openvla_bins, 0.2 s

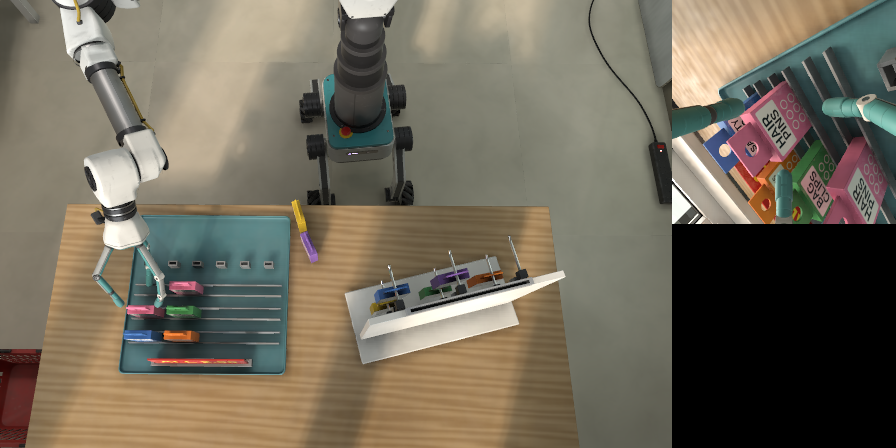R -413 152 1071, -1 84 54, 87 -26 42, 74, tips 0 -44 199, 37 21 200, -38 22 199. Base. Camera 1139, 0 -30 -95

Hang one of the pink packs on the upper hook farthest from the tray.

128 136 132 128 128 128 108 128 128 128 128 128 128 128 128 128 128 128 128
